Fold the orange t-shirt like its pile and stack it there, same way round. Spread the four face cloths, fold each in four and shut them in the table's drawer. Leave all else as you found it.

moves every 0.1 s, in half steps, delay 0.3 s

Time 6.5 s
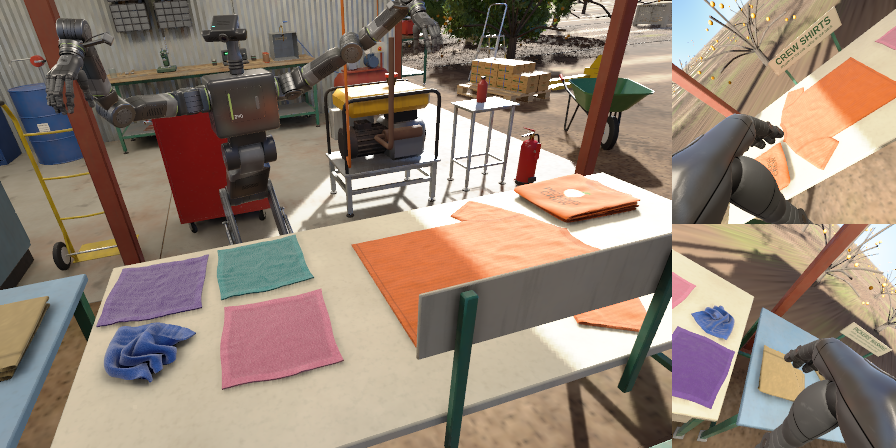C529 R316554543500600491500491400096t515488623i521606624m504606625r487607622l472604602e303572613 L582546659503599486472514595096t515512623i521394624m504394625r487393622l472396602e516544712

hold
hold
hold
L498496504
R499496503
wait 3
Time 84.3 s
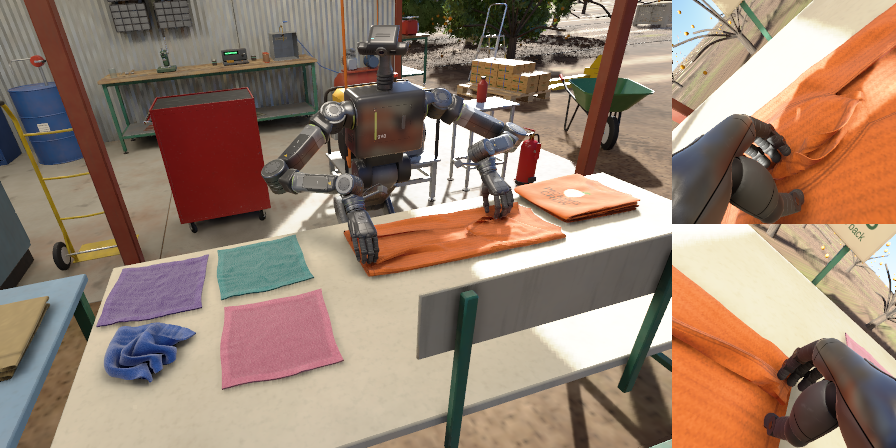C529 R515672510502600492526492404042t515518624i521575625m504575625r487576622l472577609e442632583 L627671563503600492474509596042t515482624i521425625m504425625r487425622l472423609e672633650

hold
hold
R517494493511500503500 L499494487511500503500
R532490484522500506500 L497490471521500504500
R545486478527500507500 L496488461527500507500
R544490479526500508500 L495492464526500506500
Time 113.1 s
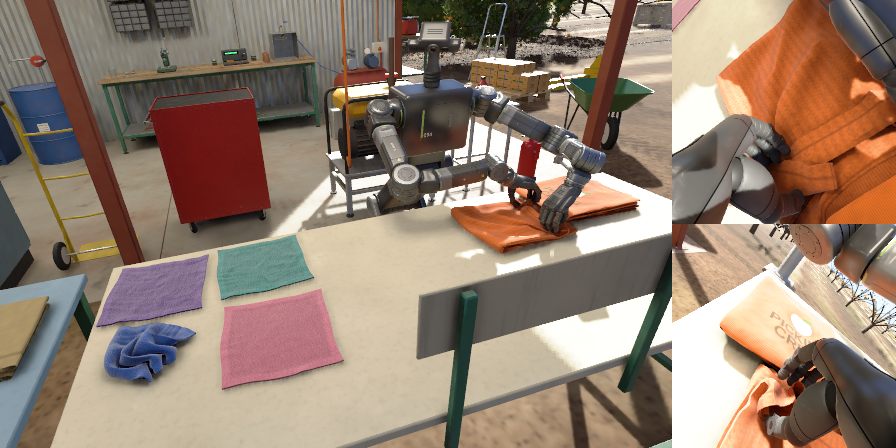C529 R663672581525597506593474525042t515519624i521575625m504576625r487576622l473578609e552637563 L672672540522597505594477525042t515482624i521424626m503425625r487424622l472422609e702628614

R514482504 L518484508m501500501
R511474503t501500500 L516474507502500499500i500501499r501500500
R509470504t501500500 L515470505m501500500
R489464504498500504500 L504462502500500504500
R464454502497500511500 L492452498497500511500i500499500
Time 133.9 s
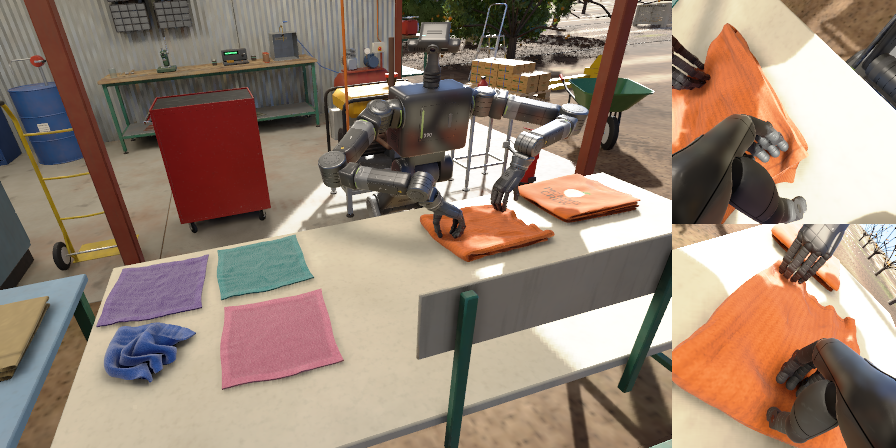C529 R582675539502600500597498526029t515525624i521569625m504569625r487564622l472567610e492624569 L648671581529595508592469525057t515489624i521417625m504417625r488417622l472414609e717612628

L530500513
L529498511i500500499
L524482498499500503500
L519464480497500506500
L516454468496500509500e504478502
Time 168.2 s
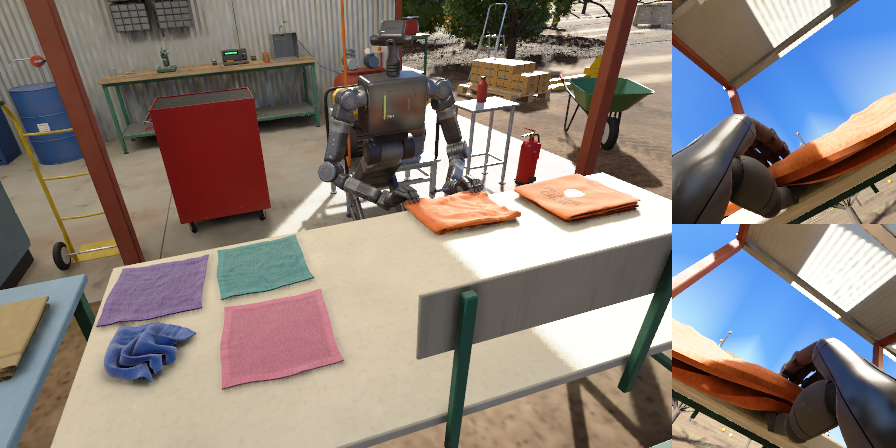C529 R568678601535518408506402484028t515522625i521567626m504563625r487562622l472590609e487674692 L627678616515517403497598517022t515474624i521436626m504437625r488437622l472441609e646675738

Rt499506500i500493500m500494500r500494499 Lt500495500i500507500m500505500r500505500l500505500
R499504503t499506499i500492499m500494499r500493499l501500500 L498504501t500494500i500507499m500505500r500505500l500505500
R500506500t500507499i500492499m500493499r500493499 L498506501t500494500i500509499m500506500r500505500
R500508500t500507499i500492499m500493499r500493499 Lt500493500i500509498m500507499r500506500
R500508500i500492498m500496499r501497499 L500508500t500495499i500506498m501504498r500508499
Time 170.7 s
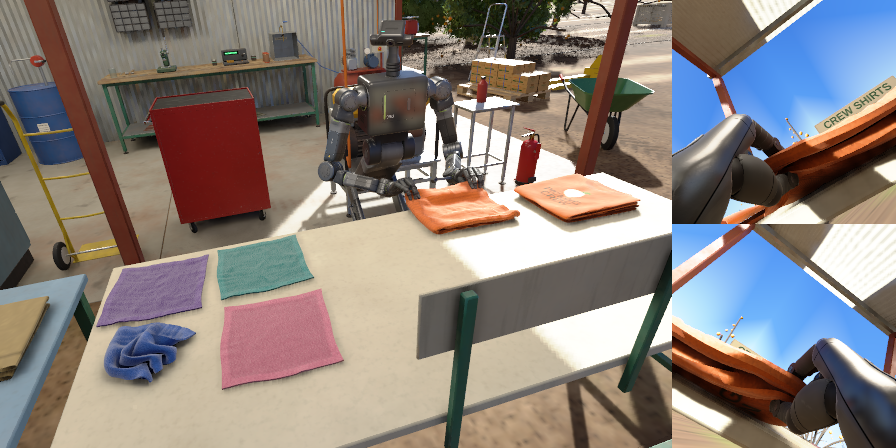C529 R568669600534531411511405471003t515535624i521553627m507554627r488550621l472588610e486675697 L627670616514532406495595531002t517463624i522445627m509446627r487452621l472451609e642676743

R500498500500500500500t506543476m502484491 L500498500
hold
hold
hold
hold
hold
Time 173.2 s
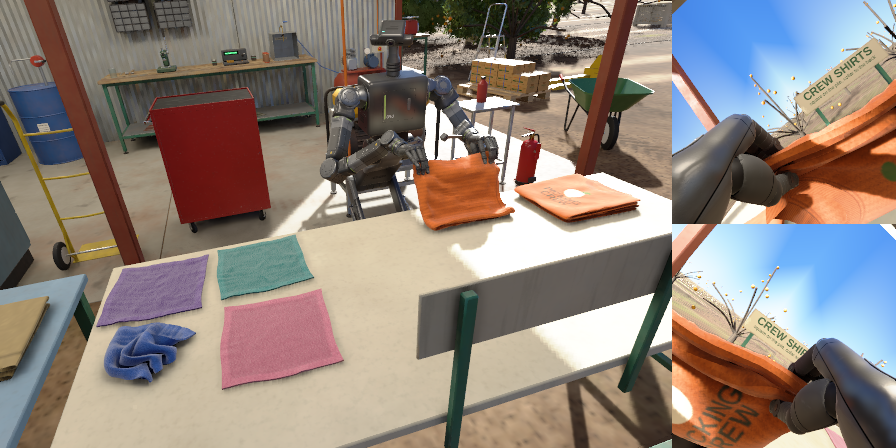C529 R572637585526568432524427436003t515535624i521553626m503552626r488549621l472588610e491661662 L631637601512568428490573568001t516463625i522445627m501448626r488454620l472451609e661660710

R510442464517500506500 L509442463518500503500
R509448467515500505500t506544475 L508448465516500504500
R507450468515500505500 L510450469515500503500
R507448468515500505500 L508448470515500503500
R507448468515500505500 L509448467517500502500
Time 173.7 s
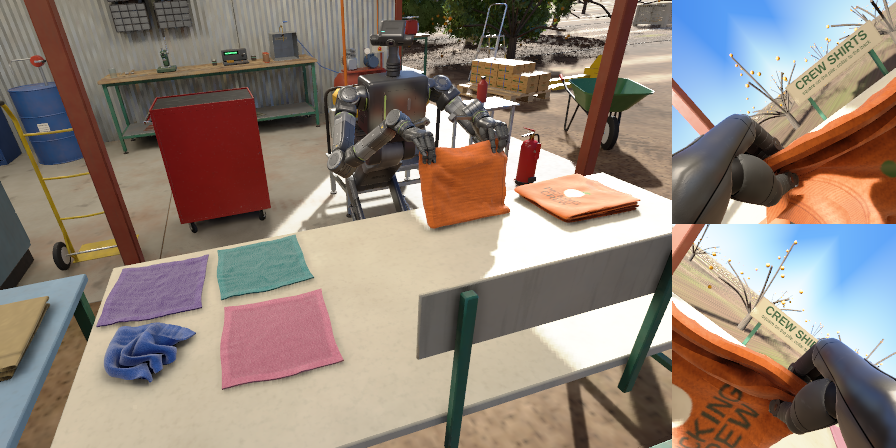C529 R575622575521581445529441424003t515535624i521553626m503552626r488548620l472588610e502644644 L634622590509581442487559580001t516463625i522445627m501448626r488454620l472451609e663643688

R506452474515500505500e525438467 L507452473515500503500
R503458485509500504500 L503458485510500501500
R500462496506500503500 L499462498505500501500
R499464503504500502500 L499464503504500500500
R499464503505500501500 L501464502504500500500
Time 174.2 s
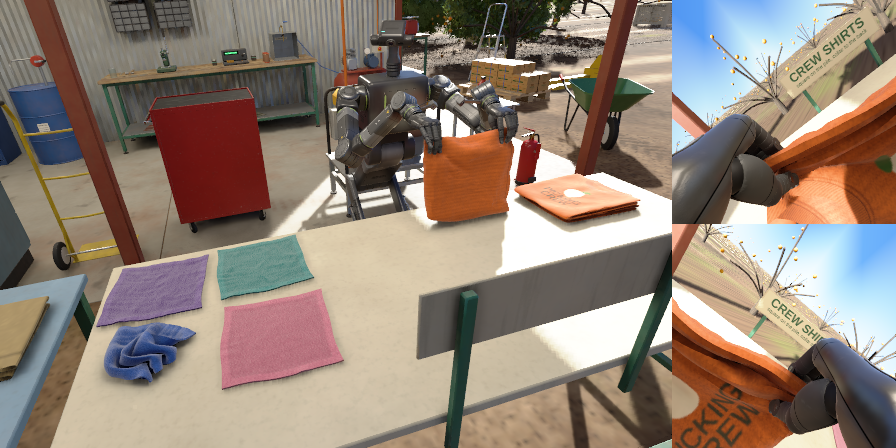C529 R577612568517588455531452418003t516534624i521553626m503551626r488548620l472588610e508633637 L636612583507588453486548587001t516463625i522445627m501448626r488454620l472451609e660632678

R499466503 L501466502505500501500
R499472503503500501500 L499470503
R499482503 L499482503
hold
R498496501
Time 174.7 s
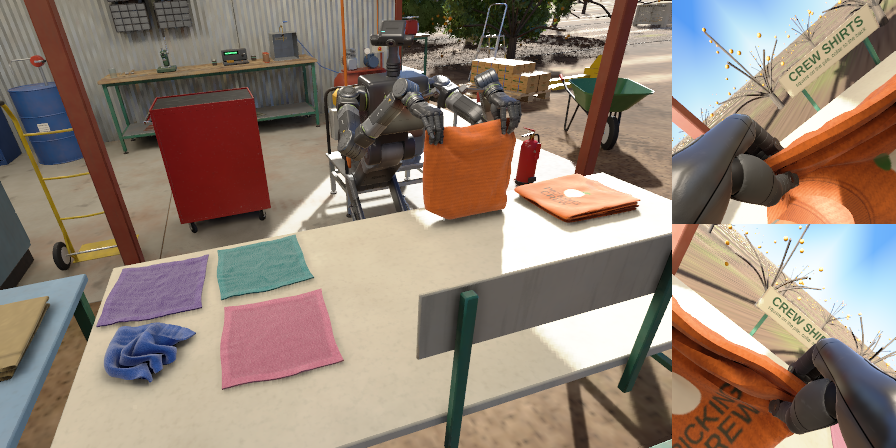C529 R577603567516590460532457416003t516534624i521553626m503551626r488547620l472588610e511625634 L636603582506590457486543589001t517463625i522445627m501448626r488454620l472451609e659624674

hold
hold
L499496503502500499500
hold
R498498504
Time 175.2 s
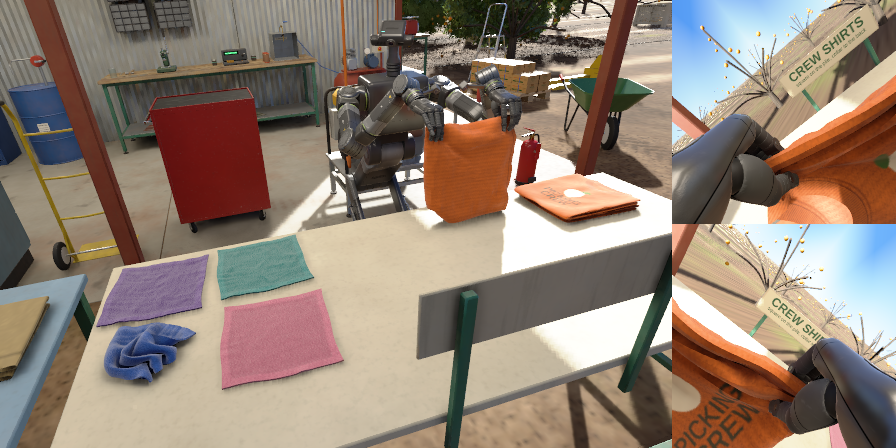C529 R577601567515590460533457416003t516534624i521553626m503551626r488547620l472588610e512623633 L636602582506590458486543589001t516463625i522445627m501448626r488454620l472451609e659623673

L499498503
hold
hold
hold
hold
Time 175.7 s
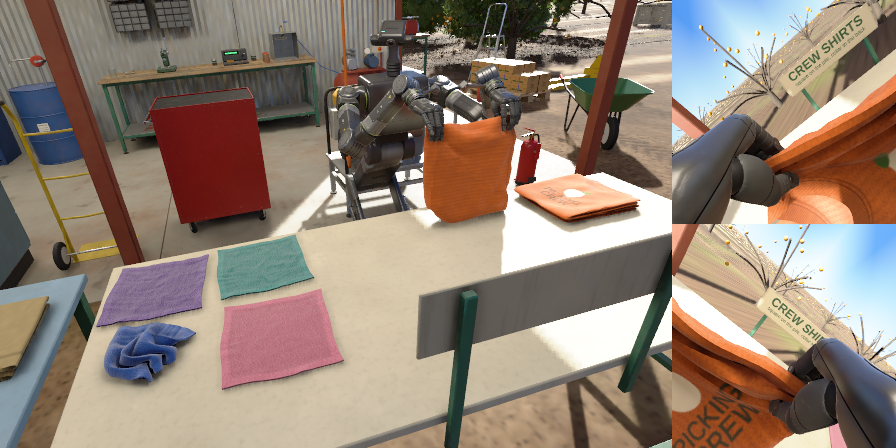C529 R577601567515590460532457416003t516534624i521553626m503551626r488547620l472588610e511623633 L636602583506591459486542590001t517463625i522445627m501448626r488454620l472451609e659623673

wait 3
R495494512508500502500 L497496511507500500500
R494492522515500505500 L495494519514500504500
R494490526518500508500 L494492526518500503500
R494494526518500508500 L494492526520498502500
R493494527518500508500 L493492527520500502500
R493494527518500508500 L492492526520500502500
R493494527518500508500 L493494527520500502500
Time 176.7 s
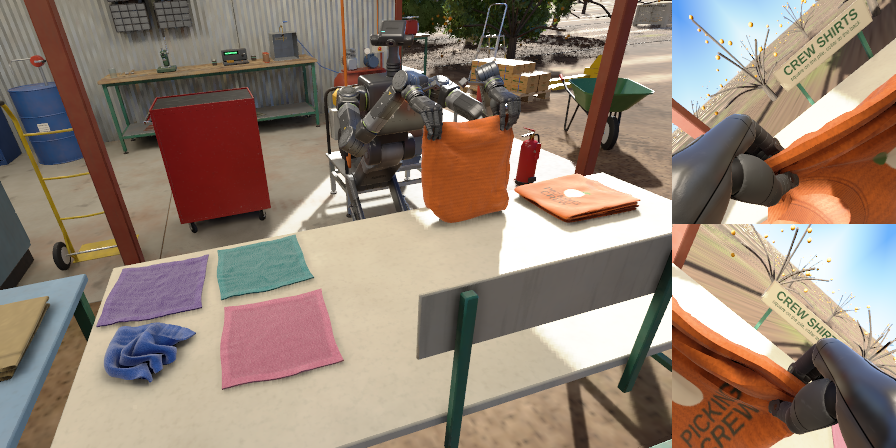C529 R576601570513594467533465413002t516534624i521553626m503551626r488547620l472588610e513620632 L635601586505594465486535593001t517463625i522445627m501448626r488454620l472451609e658620672

R492494526517500506500 L493494527520500502500
R493494527517500506500m502486493e504476495 L493494527520500502500
R493492525517500506500e500472496 L493492525518500503500
R496494516512500505500e500478496 L496494516
Rm500486492
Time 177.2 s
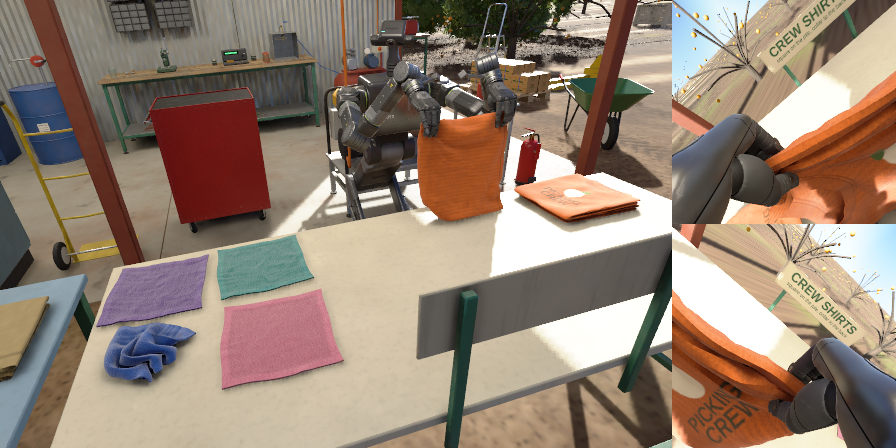C529 R574600578506598484535482408002t516534625i521553626m503551625r488547620l472588610e515614631 L633601593503599483485517597001t517463625i522445627m501448626r488454620l472451609e656614669

L499498503502500499500
hold
hold
hold
hold
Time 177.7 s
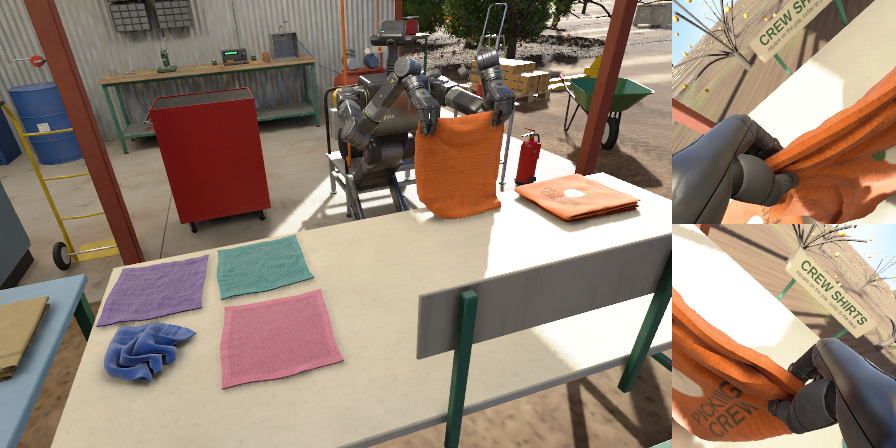C529 R573600580504599490536490407002t517534625i521553626m504550626r488547620l472588610e515612630 L632600595501599490485510598001t517463625i522445627m501448626r488454620l472451609e656613669

hold
hold
hold
hold
hold
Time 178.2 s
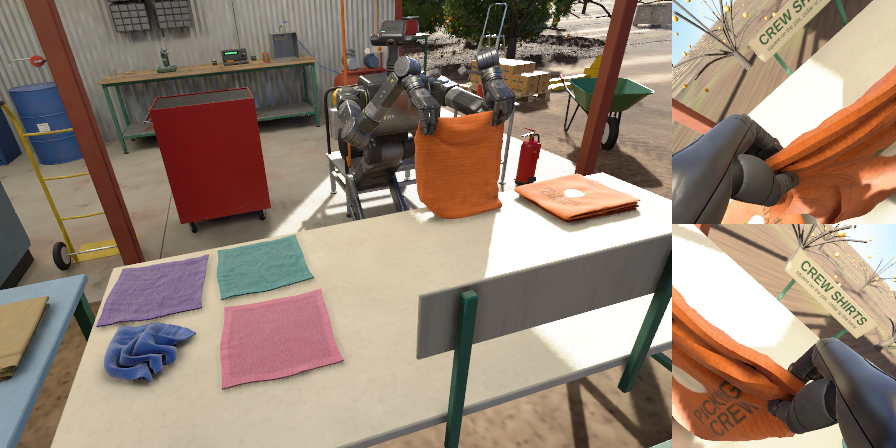C529 R573600580504599490536489407002t517534625i521552626m504550626r489547620l472588610e515612630 L632600596502599490485510598001t517463625i522445627m501448626r488454620l472451609e656613668

hold
hold
hold
hold
hold
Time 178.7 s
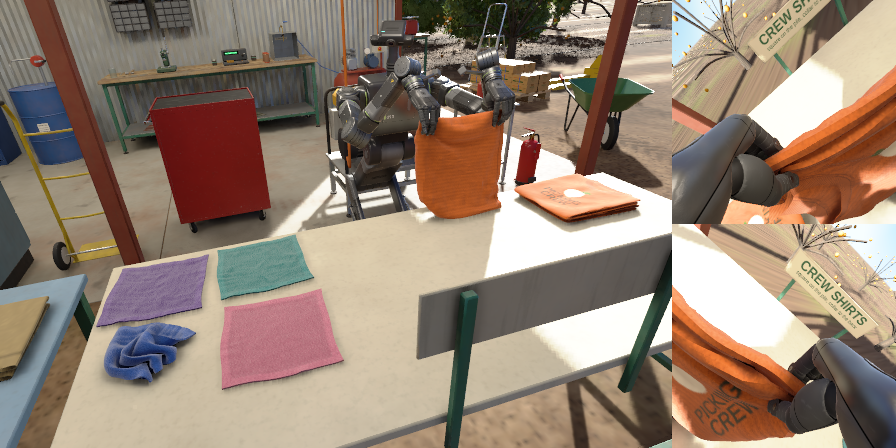C529 R573600580504599490536489407002t517534625i521552626m504550625r489546620l472588610e515612630 L632600596502599490485510598001t517463625i522445627m501448626r488454620l472451609e656613669

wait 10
R498494508 L498494508
R496490514 L496490514
R494488517 L497488518
R494488517 L497488518
hold
hold
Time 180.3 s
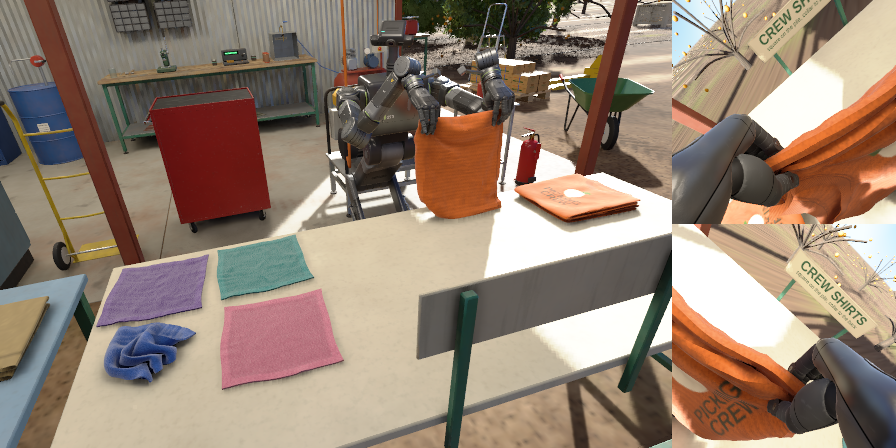C529 R573599581504599490536489407002t518534625i521552626m504550625r489546620l472588610e515612630 L632599596502599490485510598001t517463625i522445627m501448626r488454620l472451609e656613669

R499498503
hold
hold
hold
hold
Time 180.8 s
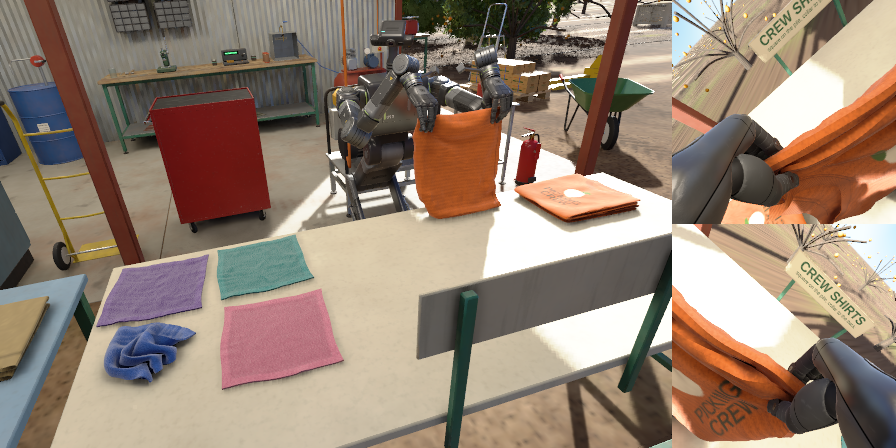C529 R572598583504599490536489407002t518534625i521552626m504550625r489546620l472588610e515612630 L632598598502599490485510598001t517463625i522445627m501448626r488454620l472451609e656612669

L499496505
hold
hold
hold
hold
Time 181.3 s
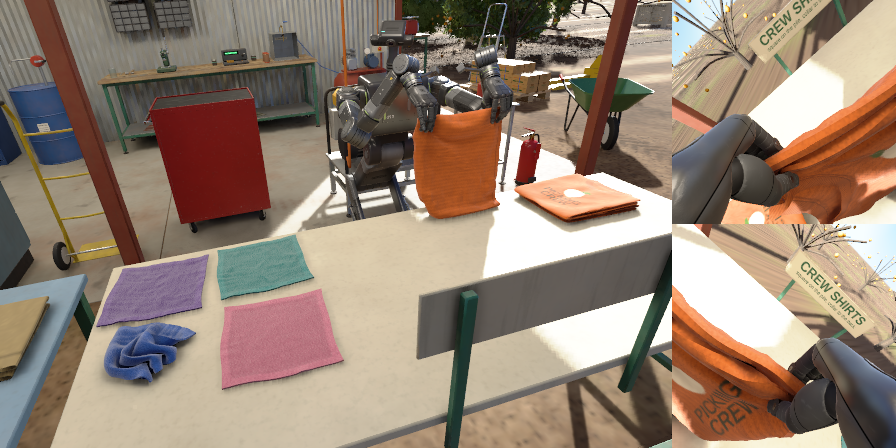C529 R572598583504599490536489407002t518534625i521552626m504550625r489546620l472588610e515612630 L632598599502599490485510598001t517463625i522445627m501448626r488454620l472451609e656612669

hold
B500504500
L499496503 B500512500
B500521500
B500530499
B500538499
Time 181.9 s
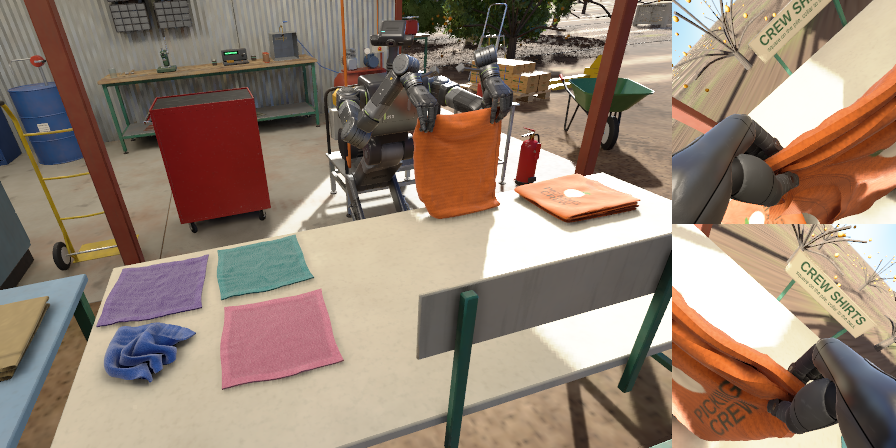C529 R573598583504599490536489407002t518534625i521552626m504550625r489546620l472588610e516612631 L632598599502599490485510598001t517463625i522445627m501448626r488454620l472451609e658612669

B500546499
B500552500
B500557500
B500561499
B500564499
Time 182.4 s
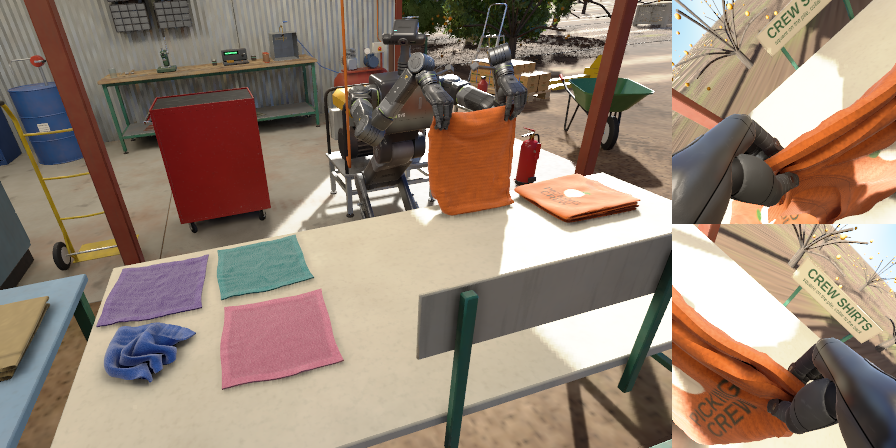C529 R591598588504599490535489407002t518534625i521552626m504550625r489546620l472588610e537611636 L650598604502599490485510598001t517463625i522445627m501448626r488454620l472451609e678612674

B500566499
B500568499
B500570499
B500568499
B500565500
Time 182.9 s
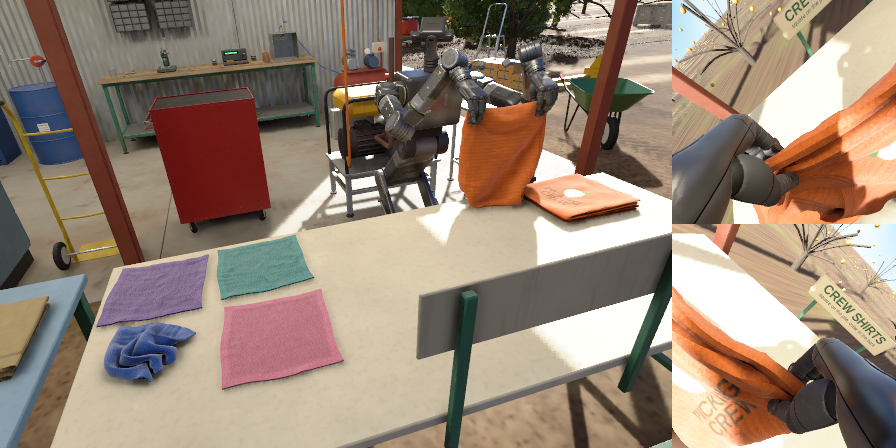C529 R620598596504599490535489407002t518534625i521552626m504550625r489546620l472588610e562612643 L679598611502599490485510598001t517463625i522445627m501448626r488454620l472451609e704612681

B500562500
B500557499
B500551499
B500545499
B500539500
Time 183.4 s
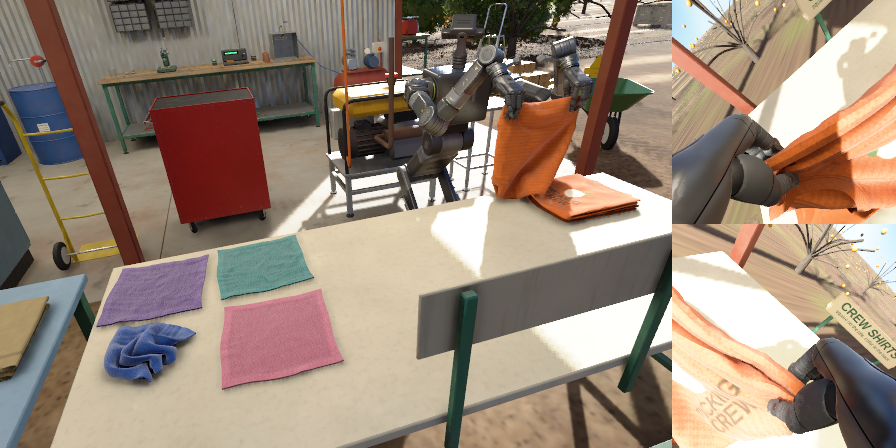C529 R654598605504599490535490407002t518534625i521552626m504550625r489546620l472588610e596612652 L713598620501599490485510598001t517463625i522445627m501448626r488454620l472451609e738612689

B500531499
B500521500
B500513500
hold
hold
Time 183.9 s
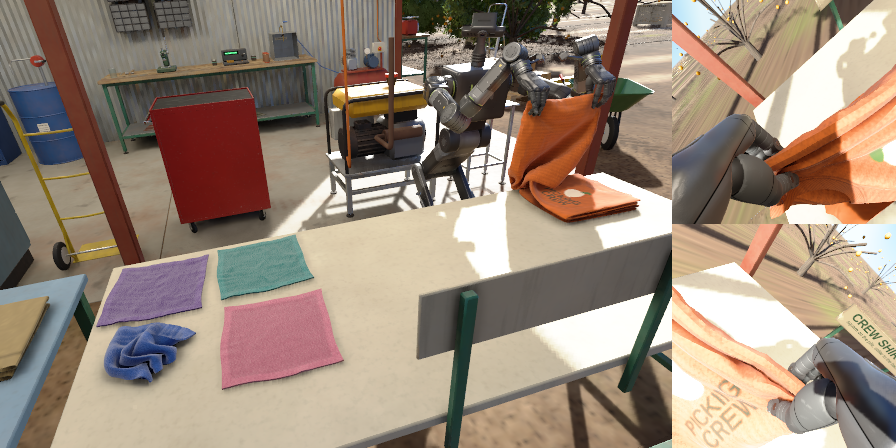C529 R677598611504599490535490407002t518534625i521552626m504550625r489546620l472588610e619612658 L736598626501599490486510598001t517463625i522445627m501448626r488454620l472451609e761612695

hold
hold
L505498504
hold
hold
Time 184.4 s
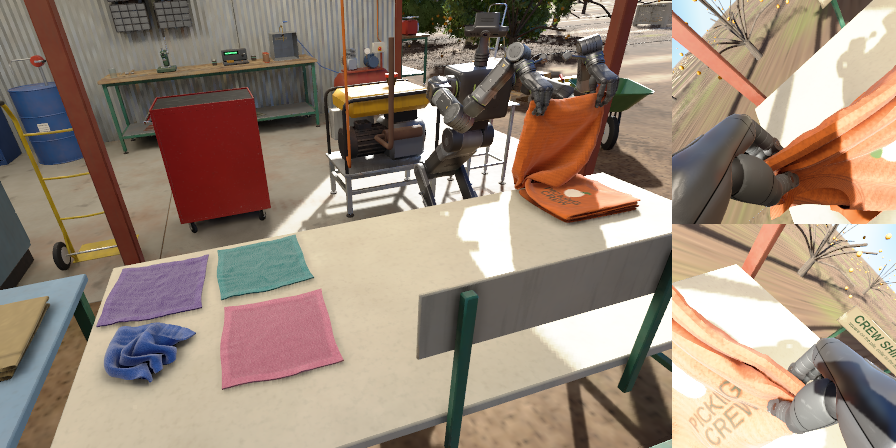C529 R677598611504599490535490407002t518534625i521552626m504550625r489546620l472588610e620612659 L737598626502599490486510598001t517463625i522445627m501448626r488454620l472451609e762612696

hold
hold
hold
hold
hold
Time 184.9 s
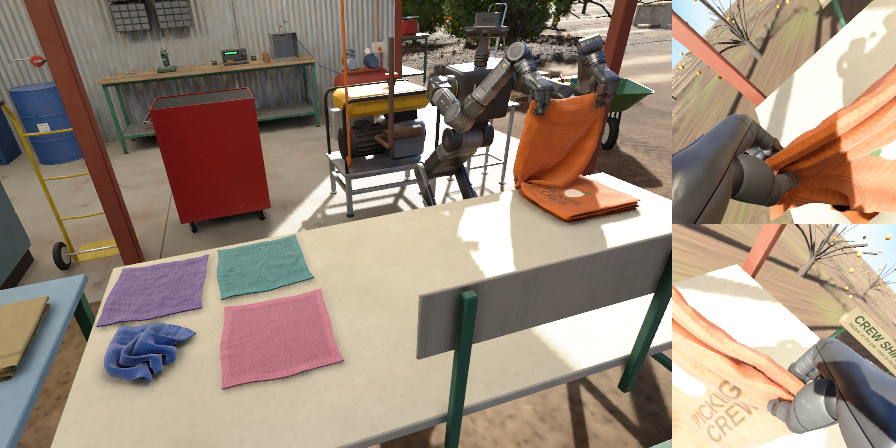C529 R678598611504599490535489407002t518534625i521552626m504550625r489546620l472588610e621612659 L737598626502599490486510598001t517463625i522445627m501448626r488455620l472451609e763612696

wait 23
R499492503 L499492503
R500480504e505486504 L500480504e494486501
R499464505e508472509 L499464505e489470504
R499448505e510458513 L499448505e485456506
R499440505e511450512 L498440504e484448505
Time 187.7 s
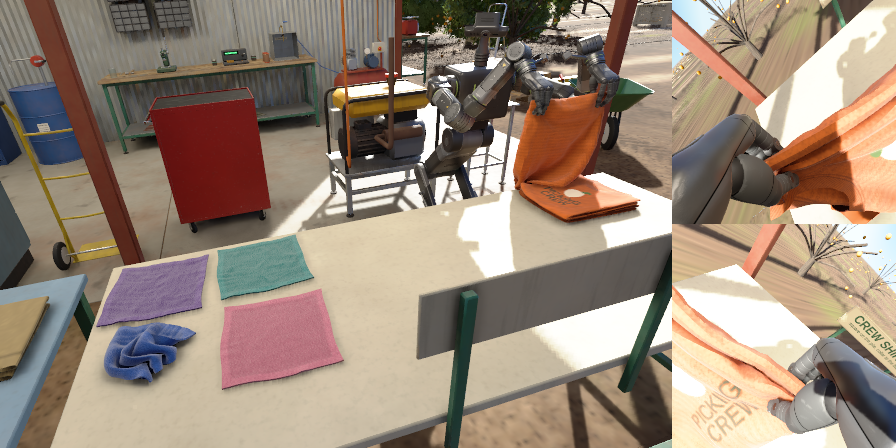C529 R678597611504599490535490407002t518534625i521552626m504550625r489546620l472588610e621611659 L737597626502599490486510598001t517463625i522445627m501448626r488455620l472451609e762611696

R499444503e510450510 L499442503e487448505
R500452500e506454510 L500450500e491452505
R500460500e503460510 L500458500e492460507
R498460501e503462510 L498462501e492462507
R499454503e505458509 L499458503e492460507
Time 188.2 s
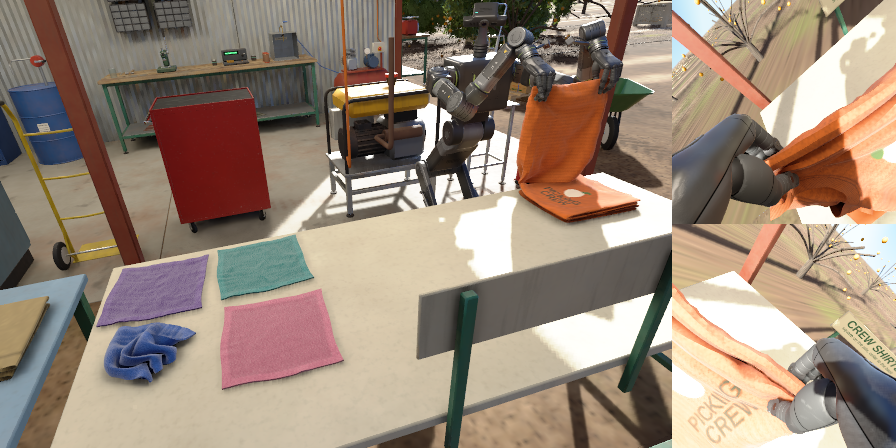C529 R678584612504599490535489407002t518534625i521552626m504550625r489546620l472588610e623599661 L737584627502599490486510598001t517463625i522445627m501448626r488455620l472451609e759599697

R499454503e505458509 L499456503e494458506
R499456503e504458507 L501454502e493458504
R498460501e504462507 L501458502e493460504
R500460500e506462506 L501460502e493462504
R500470500e506470506 L498470501e493470504
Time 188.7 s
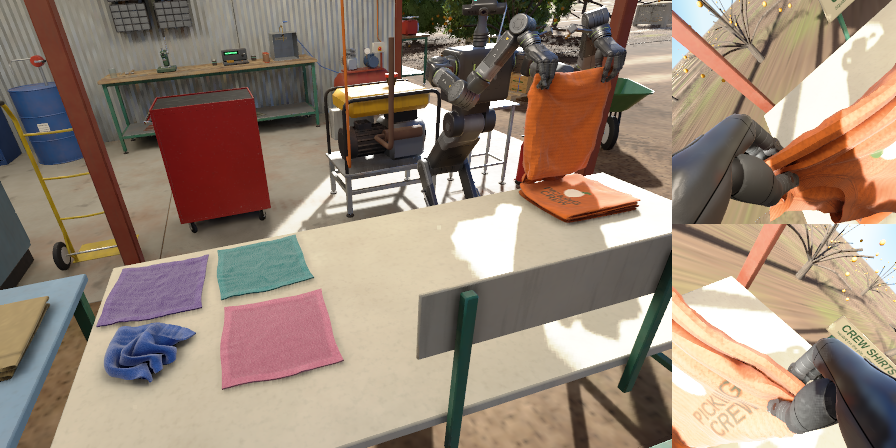C529 R678575612504599490535489407002t518534625i521552626m504550625r489546620l472588610e624590663 L737575626502599490486510598001t517463625i522445627m501448626r488455620l472451609e758591698

R501482502e506484506 L498482501e492484502
R499494503e506496503
hold
hold
hold
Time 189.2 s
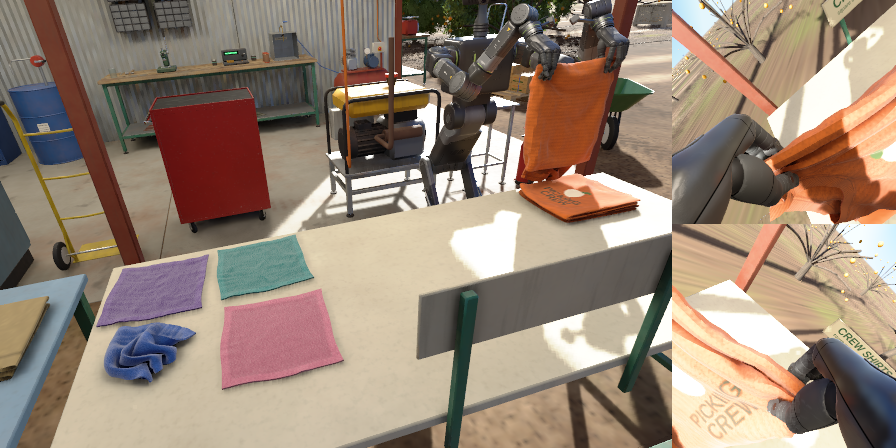C529 R678568611504599490535489407002t518534625i521552626m504550625r489546620l472588610e625582665 L737568626501599490486510598001t517463625i522445627m501448626r488455620l472451609e756583699

hold
hold
hold
hold
hold
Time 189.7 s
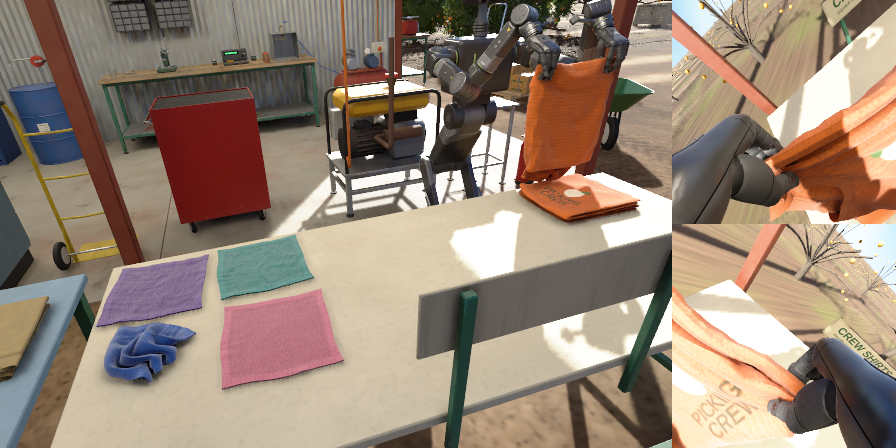C529 R678568611504599490535490407002t518534625i521552626m504550625r489546620l472588610e626583665 L737568626502599490486510598001t517463625i522445627m501448626r488455620l472451609e756583699

hold
hold
hold
hold
hold
hold
